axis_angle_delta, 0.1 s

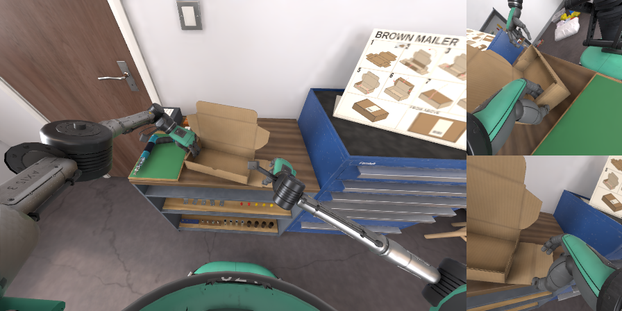R 446 -110 860, 31 22 -92, 86 -49 18, 61, tips 15 9 124, 23 84 125, 6 85 125, -10 40 66, -22 39 60. L 570 225 815, 8 -8 -99, 31 95 -5, 3, tips 16 -47 121, 23 -65 124, 5 -65 124, -10 -44 56, -22 -41 51. Base. Head 3 45. Camera 112 4 1350, 65 4 -76, 5 -100 0

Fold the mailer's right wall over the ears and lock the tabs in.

right position: -0.2 0.0 0.0; rotation: -0.11 -0.94 -0.31 1.6; thumb: 0.0 0.0 0.0; index: 0.0 0.0 0.0; middle: 0.0 0.0 0.0; ring: 0.0 0.0 -0.1; little: 0.0 0.0 0.0
left position: 0.0 0.0 0.0; rotation: 0.44 -0.07 0.89 0.1; gripper: 0.0; thumb: 0.3 -2.4 -1.3; index: -0.1 1.3 -0.4; middle: 0.0 1.3 -0.6; ring: 0.0 0.1 0.0; little: 0.0 0.0 0.0
